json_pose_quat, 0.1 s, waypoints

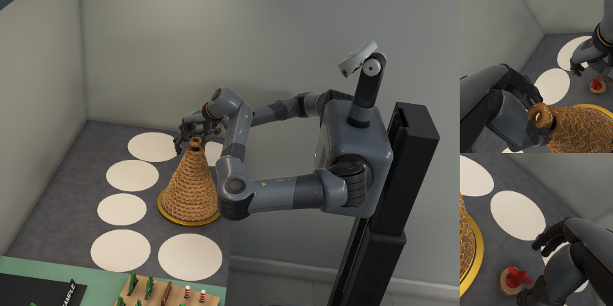R 553 -291 105, 0 0 -100, 100 -4 -1, 65, tips 16 6 123, 27 88 125, 6 88 124, -13 40 66. L 517 -115 280, -1 0 -100, -87 49 0, 38, tips 16 -20 123, 26 -73 124, 6 -75 124, -13 -42 56. Base. Camera 385 1317 1233, 1 -82 -57, -99 -9 11
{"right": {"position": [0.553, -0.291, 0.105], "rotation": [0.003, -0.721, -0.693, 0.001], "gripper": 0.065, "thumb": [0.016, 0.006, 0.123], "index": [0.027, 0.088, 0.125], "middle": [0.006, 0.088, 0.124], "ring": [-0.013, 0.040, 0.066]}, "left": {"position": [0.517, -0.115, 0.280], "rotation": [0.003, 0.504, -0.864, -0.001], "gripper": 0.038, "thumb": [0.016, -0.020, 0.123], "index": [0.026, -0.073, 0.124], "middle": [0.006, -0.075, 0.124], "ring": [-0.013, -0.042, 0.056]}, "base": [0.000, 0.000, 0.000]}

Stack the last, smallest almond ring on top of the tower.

{"right": {"position": [0.555, -0.292, 0.096], "gripper": 0.047, "thumb": [0.017, 0.017, 0.123], "index": [0.026, 0.077, 0.125], "middle": [0.006, 0.078, 0.124]}, "left": {"position": [0.517, -0.115, 0.277], "rotation": [-0.001, 0.503, -0.864, -0.004], "gripper": 0.024, "thumb": [0.018, -0.032, 0.121], "index": [0.026, -0.068, 0.123], "middle": [0.006, -0.067, 0.122], "ring": [-0.013, -0.042, 0.057]}, "base": [0.000, 0.000, 0.001]}
